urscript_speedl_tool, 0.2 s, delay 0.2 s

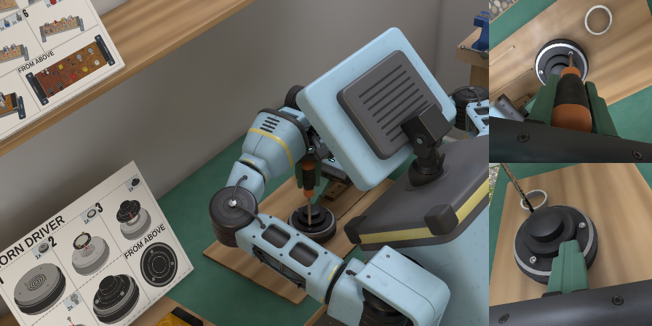R 75 1293 1552, -54 54 -65, -77 -1 64, 0. L 60 1160 1464, 0 100 -1, -100 0 -9, 29. Base. Camera 1360, -4 60 80, 100 7 0

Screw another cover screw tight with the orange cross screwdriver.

speedl(in_tool([0.000, 0.000, 0.000, 0.00, 0.00, 0.00]), a=5) # right
rq_move(255) # right
speedl(in_tool([0.000, 0.000, -0.020, 0.00, 0.00, -1.06]), a=5) # left
rq_move(255) # left
set_base([0.000, 0.000, 0.00])
